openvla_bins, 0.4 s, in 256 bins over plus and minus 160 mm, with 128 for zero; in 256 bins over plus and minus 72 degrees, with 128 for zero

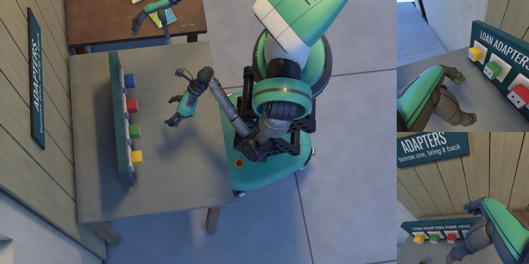R -167 -349 1882, -12 92 39, -99 -12 0, 96, tips 15 -12 123, 21 106 124, 4 106 125, -13 107 122, -28 104 102. L -112 -79 2075, -61 21 77, 8 -94 32, 74, tips 15 -2 124, 24 -91 125, 7 -91 125, -10 -40 65, -22 -40 59. Base. Camera 2073, 2 -33 -94

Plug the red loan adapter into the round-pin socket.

128 128 128 128 128 128 255 128 128 128 128 128 128 128 128 128 128 128 128 128 128 128 131 131 127 128 129 129 196 128 128 128 128 128 128 128 128 128 128 128 129 129 129 129 128 128 128
